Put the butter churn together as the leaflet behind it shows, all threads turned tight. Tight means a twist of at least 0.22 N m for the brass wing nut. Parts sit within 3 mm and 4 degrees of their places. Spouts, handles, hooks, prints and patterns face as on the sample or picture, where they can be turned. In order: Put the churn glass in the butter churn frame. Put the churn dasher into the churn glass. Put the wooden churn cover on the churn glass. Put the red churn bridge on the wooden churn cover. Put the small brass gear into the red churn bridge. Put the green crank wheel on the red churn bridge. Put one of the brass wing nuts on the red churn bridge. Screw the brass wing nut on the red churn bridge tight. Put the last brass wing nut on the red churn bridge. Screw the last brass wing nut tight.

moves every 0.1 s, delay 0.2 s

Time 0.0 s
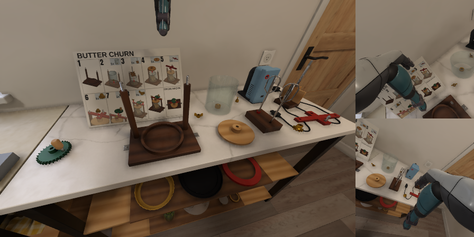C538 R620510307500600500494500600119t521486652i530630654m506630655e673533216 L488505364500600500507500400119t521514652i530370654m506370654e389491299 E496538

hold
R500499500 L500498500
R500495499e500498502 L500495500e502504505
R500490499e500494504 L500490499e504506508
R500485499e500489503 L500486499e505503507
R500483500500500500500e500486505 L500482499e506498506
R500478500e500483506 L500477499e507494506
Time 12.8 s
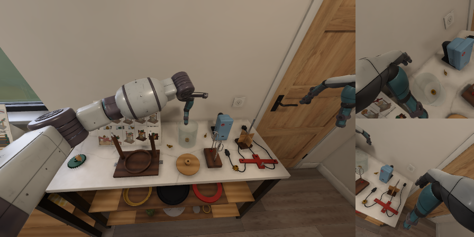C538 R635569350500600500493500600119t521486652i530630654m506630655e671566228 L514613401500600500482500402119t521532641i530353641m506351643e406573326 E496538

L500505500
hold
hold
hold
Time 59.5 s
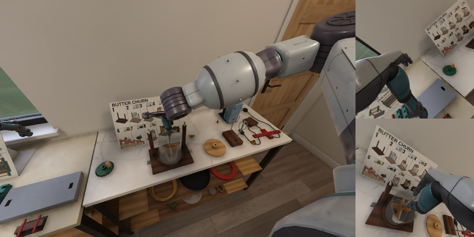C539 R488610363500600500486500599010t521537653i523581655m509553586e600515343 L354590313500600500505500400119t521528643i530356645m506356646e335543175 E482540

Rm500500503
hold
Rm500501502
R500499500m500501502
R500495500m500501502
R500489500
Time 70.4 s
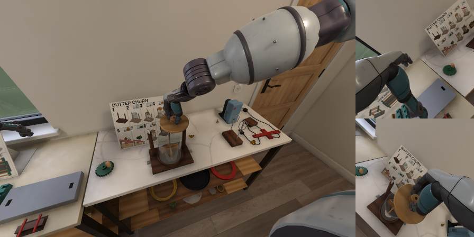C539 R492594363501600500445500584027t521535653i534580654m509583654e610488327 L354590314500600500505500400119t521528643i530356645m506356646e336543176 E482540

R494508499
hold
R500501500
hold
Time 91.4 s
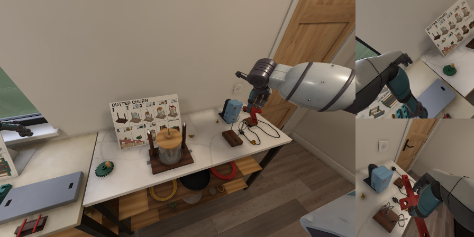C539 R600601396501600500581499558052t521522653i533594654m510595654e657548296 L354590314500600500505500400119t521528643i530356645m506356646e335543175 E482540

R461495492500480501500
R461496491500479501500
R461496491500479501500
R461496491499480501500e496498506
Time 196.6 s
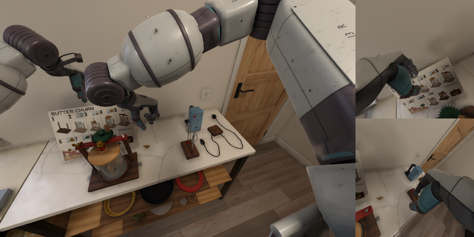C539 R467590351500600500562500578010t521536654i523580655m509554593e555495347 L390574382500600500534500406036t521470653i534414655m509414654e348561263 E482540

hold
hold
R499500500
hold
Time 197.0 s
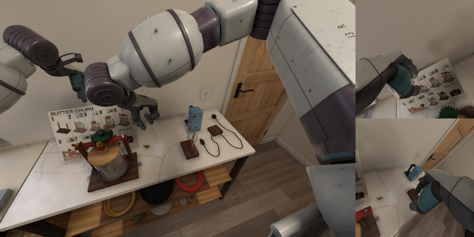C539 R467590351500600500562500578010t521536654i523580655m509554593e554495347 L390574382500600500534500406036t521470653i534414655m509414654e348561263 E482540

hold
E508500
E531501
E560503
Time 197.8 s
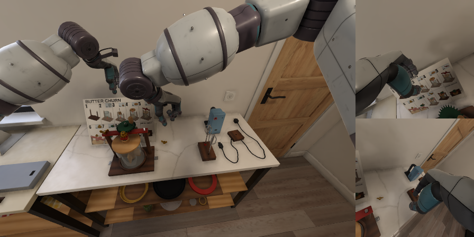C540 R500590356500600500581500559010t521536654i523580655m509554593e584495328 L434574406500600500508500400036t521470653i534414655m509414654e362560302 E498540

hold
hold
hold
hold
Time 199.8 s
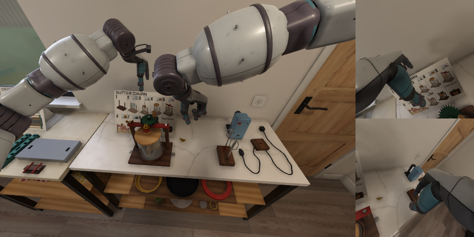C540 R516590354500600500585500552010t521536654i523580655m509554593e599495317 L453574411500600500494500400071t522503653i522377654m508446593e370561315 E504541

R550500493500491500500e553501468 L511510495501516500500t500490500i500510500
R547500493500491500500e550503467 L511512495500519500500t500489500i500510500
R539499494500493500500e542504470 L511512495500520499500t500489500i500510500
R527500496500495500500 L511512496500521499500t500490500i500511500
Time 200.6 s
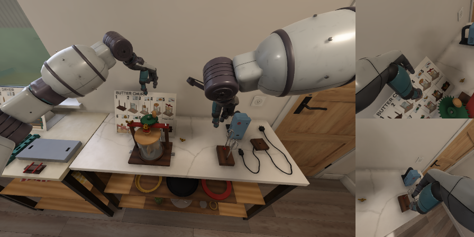C540 R545590351499600500575500567010t521536654i523580655m509554593e627497299 L461583408500600501447501415032t521478653i521404655m508446593e368567313 E504541

L511513495500521499500t500491500i501511500
L512512495500521499500t500496500i500506500
L512512495500520499500t500497500i500504500
L512512495500520499500t500501500
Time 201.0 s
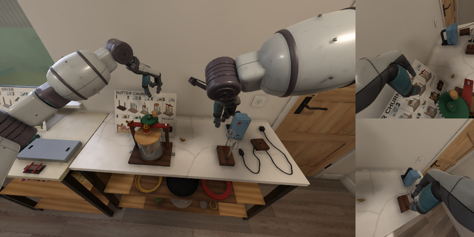C540 R545590351500600500575500567010t521536654i523580655m509554593e627497299 L466588406501600501425502434015t521467653i523418655m508446593e371570314 E504541

L511512495500521499500t501496499i501505499m500500499e509505506
L511512496500521499500t500499500i500501500m500500501
L511513496500520500500t500499500i500501500m500500501
L512513495500520500500t500497499i500503499m500500499
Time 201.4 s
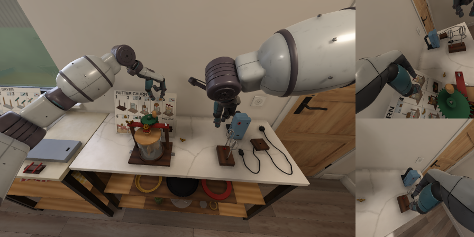C540 R545590351500600500575500567010t521536654i523580655m509554593e627497299 L471593404503600501409503459011t522465653i523422655m508446592e375573316 E504541

L512512495500521499500t500498500i500499500m500499500
L512512495500521499500
L512513495500520500500m500500501
L512512495499520500500
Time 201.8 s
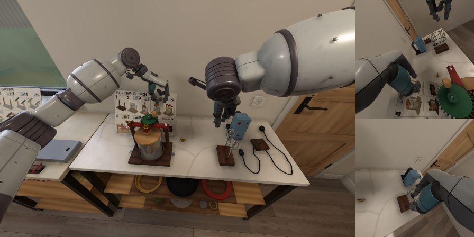C540 R545590351500600500575500567010t521536654i523580655m509554593e627497299 L476598402504600501401504487009t522463653i524422655m508445592e381576320 E504541

L511512496499521500500
L512512496500521500500
L512512496500520500500
L512512495499520500500e522499512
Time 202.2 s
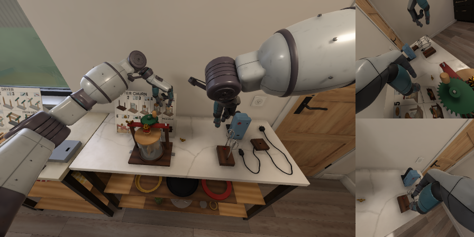C540 R545590351500600500575500567010t521536654i523580655m509554593e627497299 L480603400505600499401505516010t522463653i523421655m508446593e390578324 E504541

L512512495499521500500
L512512495500521500500
L512512495500521500500
L512512495499520500500
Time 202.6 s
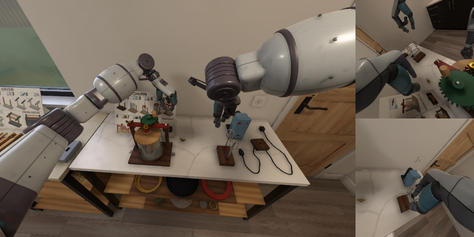C540 R545590351500600500575500567010t521536654i523580655m509554593e627497299 L485608398505600498410506544010t522463653i523421655m508446593e399579329 E504541

L512513495499520500500
L512513496500520500500
L512512496500521500500e526494510
L512511495499521501500e523486511
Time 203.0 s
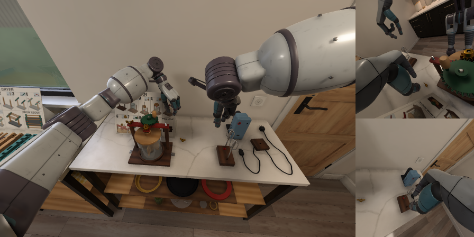C540 R545590351500600500575500567010t521536654i523580655m509554593e627497299 L490613396505600496426507567010t522463653i523421655m508446593e410579333 E504541

L512511495499521501500e521479512
L512512495500521500500e520476512
L512512496500520500500e521475511
L511512496500520500500e523476510
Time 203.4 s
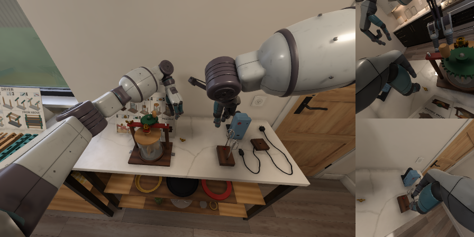C540 R545590351500600500575500567010t521536654i523580655m509554593e627497299 L495618394504600494449507586010t522463653i523421655m508446593e419572337 E504541

L512513495499521500500e526478509
L512512495499521500500e527478508
R501500500 L513511495500520501500e528479507
L512511495500520501500e528484506
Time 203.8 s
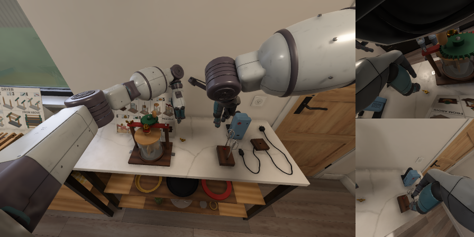C540 R545590351500600500575500567010t521536654i523580655m509554593e627497299 L500623392502600492477508597010t522463653i523421655m508446593e429563341 E504541

L512512495500521500500e529486505
L512514495499521500500e528492503
L512514496500520501500e527498502
L512517495500519501500e525505500
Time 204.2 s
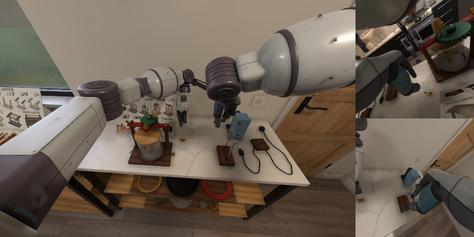C540 R545590351500600500575500567010t521536654i523580655m509554593e627497299 L504628390500600491506509599010t522463653i523421655m508446593e440557343 E504541

L510519496500517501500e522507499
L508517497500514500500e518506498
L506517497500510500500e514506499
L504513498500507500500
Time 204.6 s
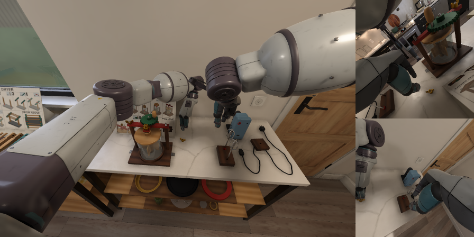C540 R545590351500600500575500567010t521536654i523580655m509554593e627497298 L509634389497600491530509595010t522463653i523421655m508446593e449560343 E504541

L502510499
hold
L500502500
hold
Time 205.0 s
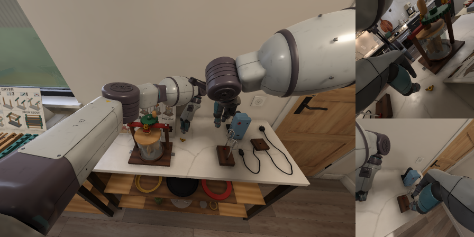C540 R545590351500600500575500567010t521536654i523580655m509554593e627497298 L510640388496600491538510592010t522463653i523421655m508446593e451561343 E504541

L500500500500501500500
hold
hold
hold
hold
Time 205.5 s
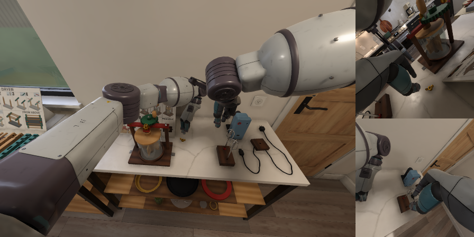C540 R545590351500600500575500567010t521536654i523580655m509554593e627497298 L510640388496600491539510592010t522463653i523421655m508446593e452561343 E504541

L499507499500501500500
L499514498500503500500
L498527497500505500500
L498535497501506500500
L498540497501506500500e509517496
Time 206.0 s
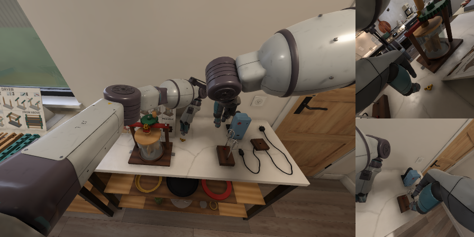C540 R545590351500600500575500567010t521536654i523580655m509554593e627497299 L510645387496600491543510590010t522463653i523421655m508446593e453564342 E504541

L499538498500504500500e512516496
L500529500
L499524499
L500513500
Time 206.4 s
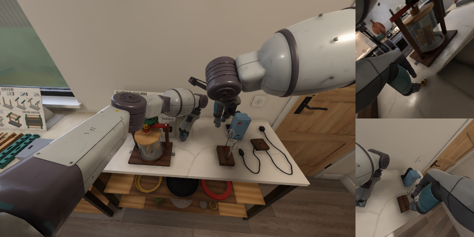C540 R545590351500600500575500567010t521536654i523580655m509554593e627497299 L509660387496600491548510587010t522463653i523421655m508446593e457572340 E504541

L500506500
L500505499
hold
hold
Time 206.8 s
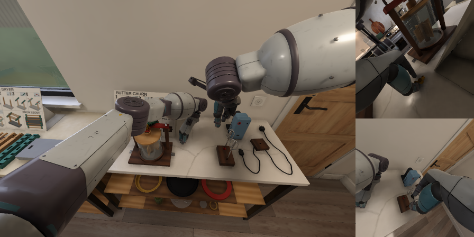C540 R545590351500600500575500567010t521536654i523580655m509554593e627497299 L509663387496600492548509588009t522463653i523421655m508446593e458573340 E504541

Lt499501500
hold
L499500499t499502501
L499497499t499501501i500502500
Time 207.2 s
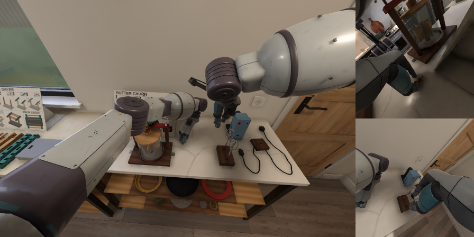C540 R545590351500600500575500567010t521536654i523580655m509554593e627497299 L509663387496600493548508588009t522462653i523421655m508446593e457573340 E504541

L500497500t500496500i501505500
Lt500494500i500505500
Lt500494500i500505500
Lt500495500i500505500
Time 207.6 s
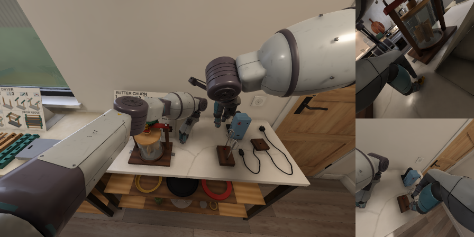C540 R545590351500600500575500567010t521536654i523580655m509554593e628497298 L509662387496600492548509588004t521460653i524425655m508446593e457573340 E504541

Lt500495500i501505500
Lt500495500i501506500
Lt500495500i501505500
Lt500495500i501505500
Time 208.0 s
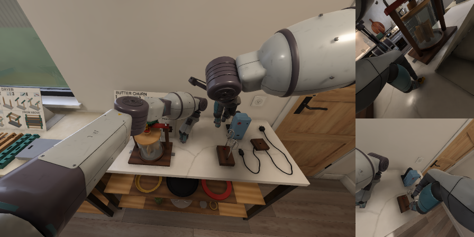C540 R545590351500600500575500567010t521536654i523580655m509554593e627497298 L509662387496600492547509587000t521454654i525430655m508446593e457573340 E504541

Lt500496498i500504498
Lt501491496i501510496m500500497
Lt502485494i503516493m500501496
L500500500t502484495i503516494m500500496
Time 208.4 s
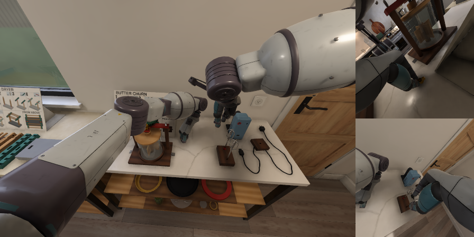C540 R545590351500600500575500567010t521536654i523580655m509554593e627497299 L509662387496600492548509587000t521452653i525433655m508446592e457573340 E504541

L500499500m500500496
L500495500t502485495m500500496
L500489500m500500496
L499479500500499500500m500500496
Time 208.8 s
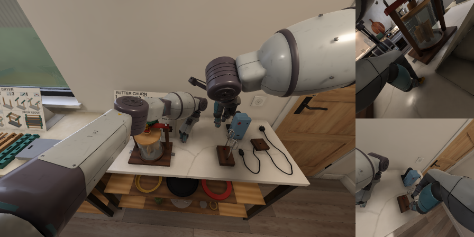C540 R545590351500600500575500567010t521536654i523580655m509554593e627497298 L509662387496600492548509587000t521451653i525433655m508446587e457573340 E504541

L498470499500497500500e488482505
L497459499500494500500m501500496e483477506
L497452499500491500500e480475505
L495452499499488500500m500499497e477478505
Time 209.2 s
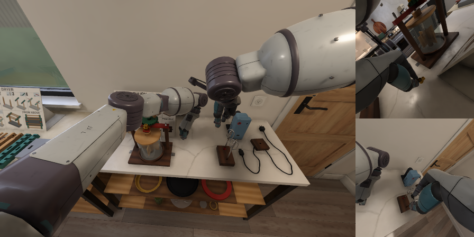C540 R545590351500600500575500567010t521536654i523580655m509554593e627497298 L509650386496600492544509589000t521451653i525433655m509446582e452566342 E504541

L494455498499485500500e476481503
L493461498499482500500e475481502
L493465498499481500500e475476502
L493471497499480500500e475479501
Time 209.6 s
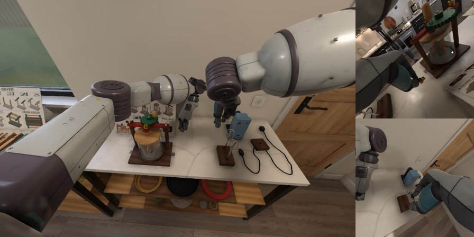C540 R545590351500600500575500567010t521536654i523580655m509554593e627497298 L507632386497600492525509596000t521451653i525433655m509445579e442557343 E504541

L493476497499479500500e472486499
L493475498499479499500e470489497
L492476498499479499500e469491496
L492477497499479499500e467492495
